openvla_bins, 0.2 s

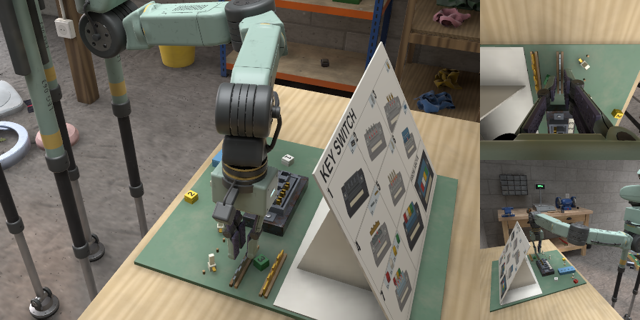R 7 133 804, 0 81 59, -92 -23 32, 13. Base. Camera 642, -1 -81 -59

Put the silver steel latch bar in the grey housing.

128 129 129 128 128 128 28 128 128 128
